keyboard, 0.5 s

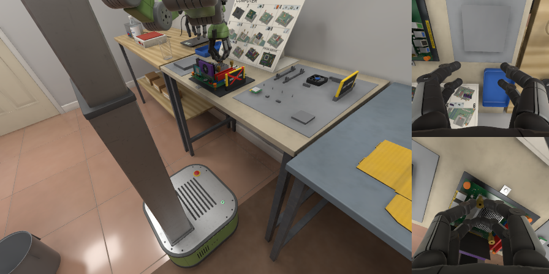R 29 321 915, 0 100 0, 91 0 -42, 10, tips 19 -13 146, 18 13 146, -18 5 143, -18 -6 143. L -82 250 1113, 0 100 0, -56 0 83, 72, tips 18 44 147, 18 -44 147, -18 -44 147, -18 44 147. Base. Camera 1193, -9 66 74, 99 13 0

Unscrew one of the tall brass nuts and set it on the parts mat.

R> a2 w1 e9 z5 thumb 1 -14 5 index 0 20 8 middle 0 12 5 ring 0 -13 5
